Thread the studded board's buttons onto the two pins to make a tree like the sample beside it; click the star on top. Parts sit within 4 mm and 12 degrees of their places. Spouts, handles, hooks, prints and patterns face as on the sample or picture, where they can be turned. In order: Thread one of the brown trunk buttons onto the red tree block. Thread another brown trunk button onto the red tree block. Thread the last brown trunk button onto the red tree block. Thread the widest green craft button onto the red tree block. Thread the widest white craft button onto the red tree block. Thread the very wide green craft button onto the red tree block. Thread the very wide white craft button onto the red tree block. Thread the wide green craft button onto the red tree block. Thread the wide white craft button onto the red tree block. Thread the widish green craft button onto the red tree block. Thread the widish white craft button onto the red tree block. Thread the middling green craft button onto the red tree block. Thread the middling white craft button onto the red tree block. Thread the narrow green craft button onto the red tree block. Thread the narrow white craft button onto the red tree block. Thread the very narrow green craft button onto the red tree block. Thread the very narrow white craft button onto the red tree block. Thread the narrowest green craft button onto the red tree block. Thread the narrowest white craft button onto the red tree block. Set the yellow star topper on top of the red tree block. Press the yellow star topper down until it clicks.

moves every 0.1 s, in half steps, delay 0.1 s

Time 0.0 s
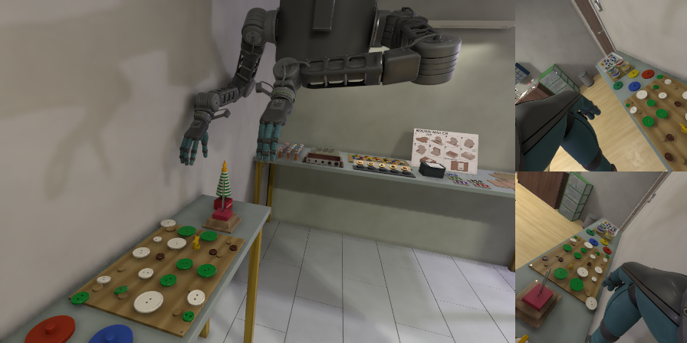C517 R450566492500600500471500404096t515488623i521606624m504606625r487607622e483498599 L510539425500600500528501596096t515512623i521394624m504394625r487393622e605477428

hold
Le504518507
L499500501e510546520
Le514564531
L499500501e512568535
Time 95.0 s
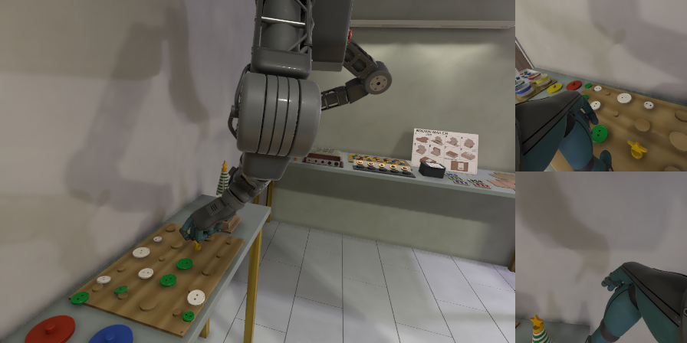C517 R494553541456580459415476546096t515488623i521606624m504606625r487607622e613484525 L467601412478594528579500561027t515483611i516426608m506456572r490460565e507508339

L484542455497488500500t500505497i499493501r500500503
L491526481
hold
hold
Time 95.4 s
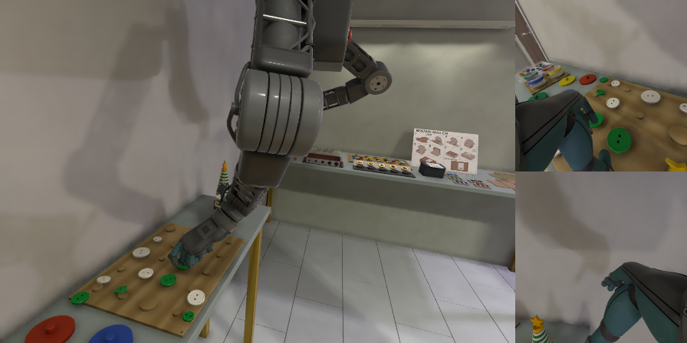C517 R494553541455580459415476546096t515488623i521606624m504606625r487607622e613484525 L463609401476594524572501569029t515484608i516422608m506456574r490460566e507508339

L500500500
L499500501
L489506512497496497500
L477512526495492494500
L474524531493488493500
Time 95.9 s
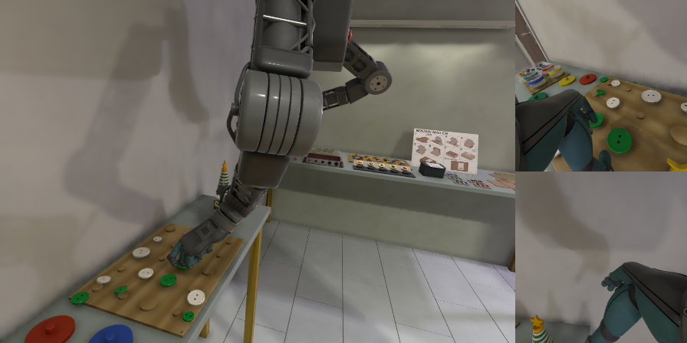C517 R494553541456580459415476546096t515488623i521606624m504606625r487607622e613484525 L462610401476594523572501570031t516485607i516421608m506456574r490460566e507509340

L479534524493488493500
L489532515496492496500
L495524507
hold
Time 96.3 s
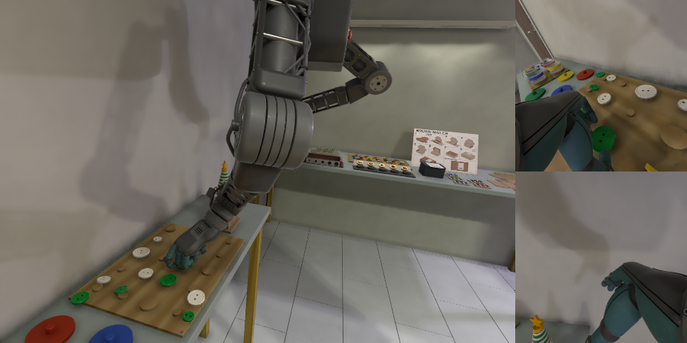C517 R494553541455580459415476546096t515488623i521606624m504606625r487607622e613484525 L458615406479596518567501575031t516485607i516421608m506456574r490460566e506515348

L500504500
hold
hold
Lt501497499i501505499
L499502499t502491499
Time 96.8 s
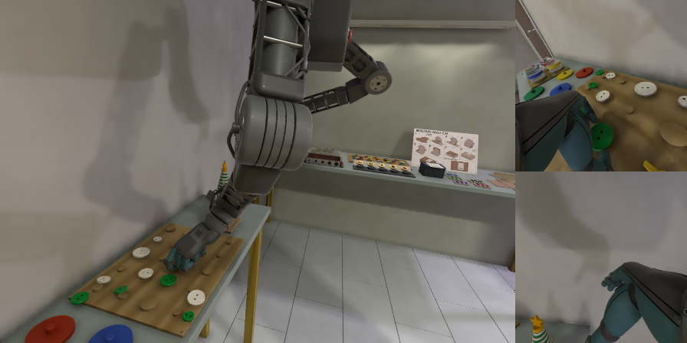C517 R494553541455580459415476546096t515488623i521606624m504606625r487607622e613484525 L458618406479596518566501575031t516485607i516421608m506456574r490460566e506516350

Lt501494499i501505500
Lt500498500
Lt499499499i500504499m500500499r500500499
Lt499498499m500500498r500500498
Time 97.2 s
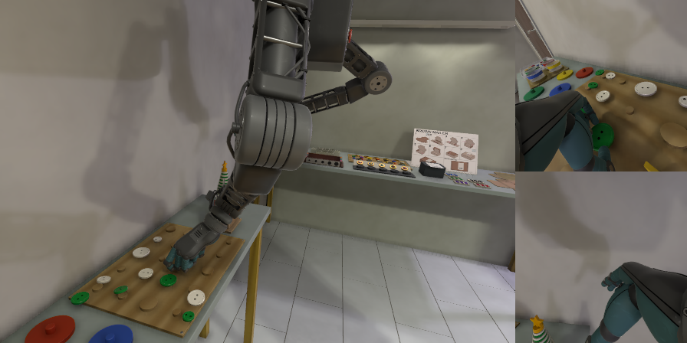C517 R494553541455580459415476546096t515488623i521606624m504606625r487607622e613484525 L458618406479596518566501575024t517480607i517425608m506456574r490460566e506516350

Lt500497499i500504499m500500497r500500497
Lm500500497r500500497
Lt500496499m500500497
Lr500499499
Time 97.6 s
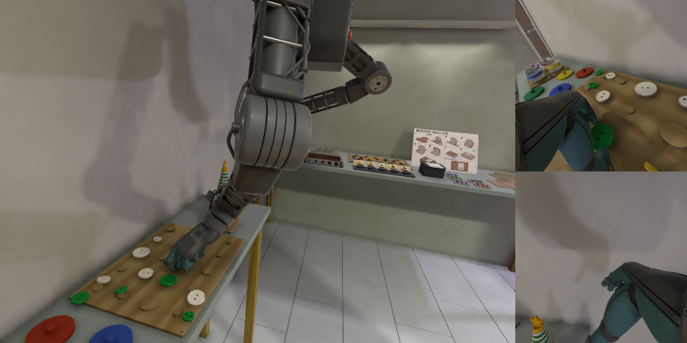C517 R494553541455580459415476546096t515488623i521606624m504606625r487607622e613484525 L458618406479596518566501575024t516481606i516426607m506456571r490460563e506516350

L500500500
L500494500
L500484500e494494490
L500468500i501505499r500500499e492488483
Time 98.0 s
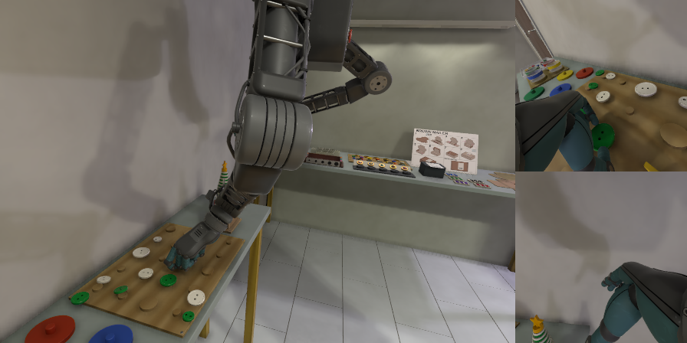C517 R494553541455580459415476546096t515488623i521606624m504606625r487607622e613484525 L458617406479596518566501575024t516480606i516426608m506456569r490459562e506515349

L499458501
L500468500t501495500i501505499m500500498r500500498
Lt501494499i501505499
Lt500502501i499500501m500500505r500501505
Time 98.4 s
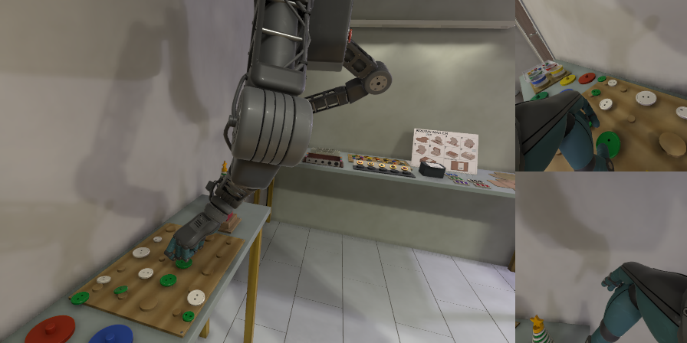C517 R494553541455580459415476546096t515488623i521606624m504606625r487607622e613484525 L458610406479596518566501575016t517475606i518432606m506456568r490459560e505513346

Lt500498500i500503500m500500505r500501504
Lt500502501i499497501m500500505r500501505
L503498497t500507501i499490501r500500502
L515494487t499511502i498487502
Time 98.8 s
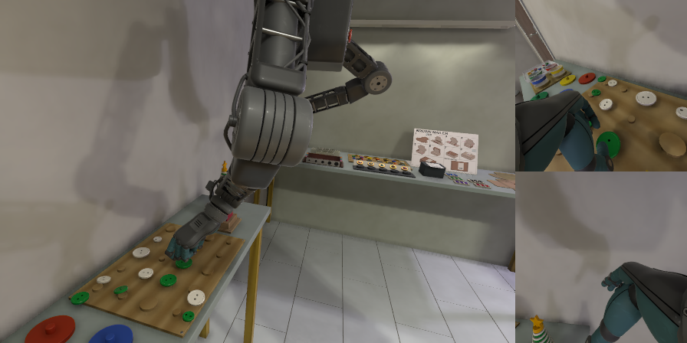C517 R494553541455580459415476546096t515488623i521606624m504606625r487607622e613484525 L458610406479596518566501575015t517475606i517432607m506457573r490460565e505513346

L527490476i499491501
L533488471
L527490476
L516494485
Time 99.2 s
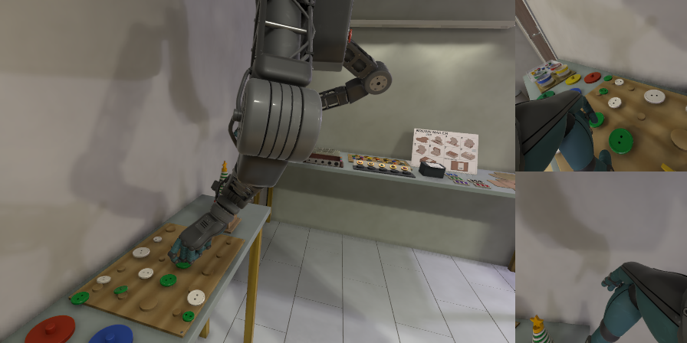C517 R494553541456580459415476546096t515488623i521606624m504606625r487607622e613484525 L463609402479596518566501575030t516484608i516421608m506457574r490460566e507510342

hold
hold
hold
L485508513500496500500
L469520528500490500500
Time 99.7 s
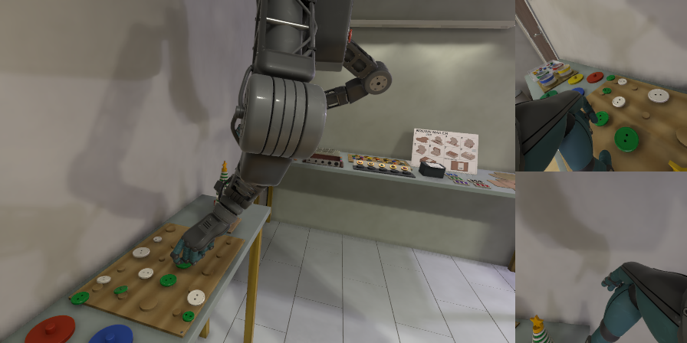C517 R494553541455580459415476546096t515488623i521606624m504606625r487607622e613484525 L465608400479596518566501575031t516485608i516421608m506457574r490460566e508509340

L461534535500488500500
L466542531500488500500
L479538519500492500500e489526542
L492528509
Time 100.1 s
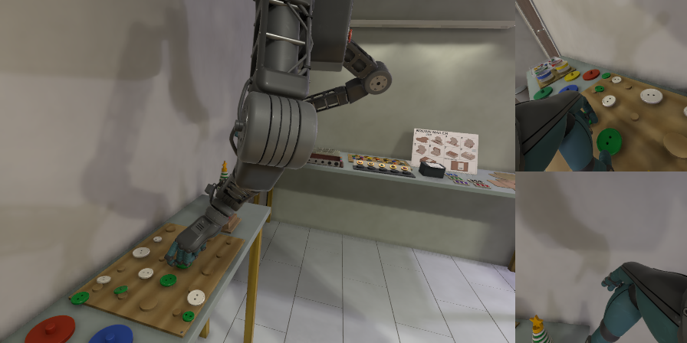C517 R494553541455580459415476546096t515488623i521606624m504606625r487607622e613484525 L458614406478596516561501580031t516485608i516421608m506457574r490460566e507515349

L500514500
hold
hold
hold
L500502500t501496498i501506499
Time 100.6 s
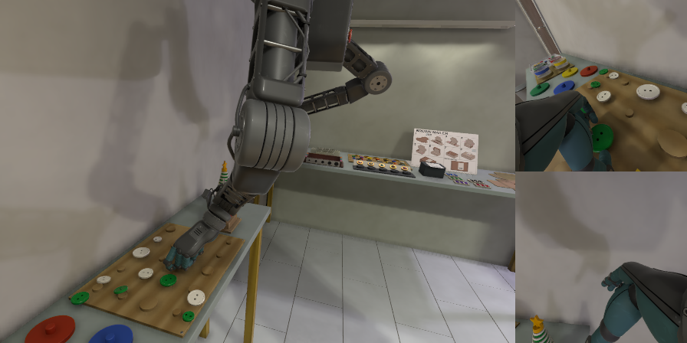C517 R494553541455580459415476546096t515488623i521606624m504606625r487607622e613484525 L457618407477596516559501580031t516485608i516421608m506457574r490460566e506517352

Lt500497500i500501500
L500502500t500497500i500504499m500500499r500500499
Lt500495500i500505500m500500501r501500500
Lr500500501
Lt500498499i500502499m499500500r499500500
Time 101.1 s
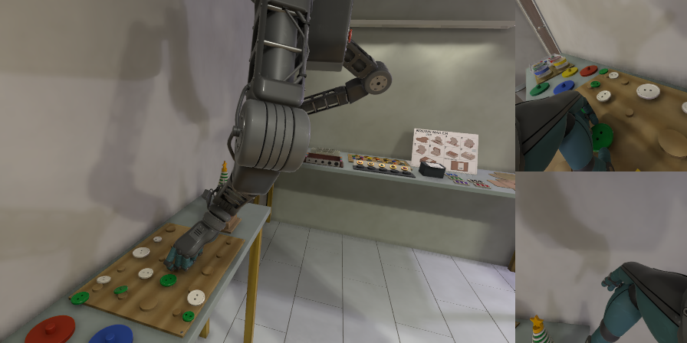C517 R494553541455580459415476546096t515488623i521606624m504606625r487607622e613484525 L457618407477596516559501580026t516481607i516425608m506456574r490460566e506517353

L500492500t500495498i501506498m500500497r500500497
L500482500t501490497i502509496r500500497
L500466500m500500497r500500497
L500460500t501489497i501510497m500500497r500500497
